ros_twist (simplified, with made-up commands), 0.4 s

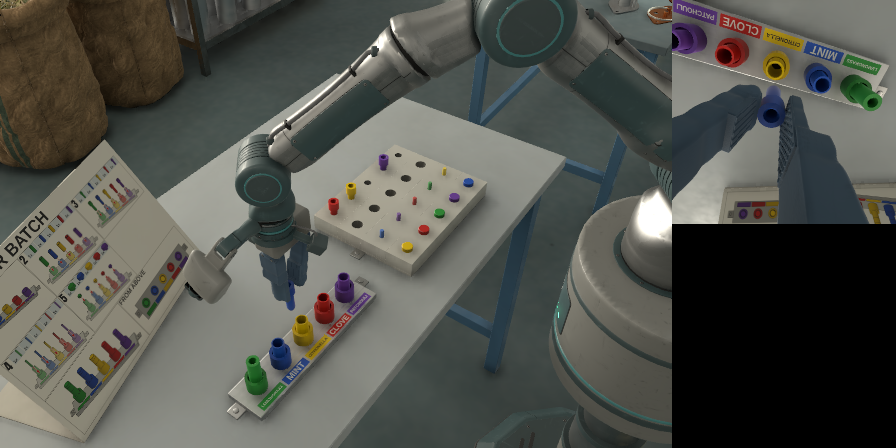R 592 269 145, -1 -1 -100, 25 97 -1, 20. Base. Camera 220 849 929, 31 -66 -68, -92 -40 -4

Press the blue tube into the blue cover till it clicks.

twist: {linear: {x: -0.006, y: 0.123, z: -0.029}, angular: {x: 0.00, y: 0.00, z: 0.00}}
gripper: {position: 0.009}
cmd_vel: {linear: {x: 0.000, y: 0.000}, angular: {z: 0.000}}
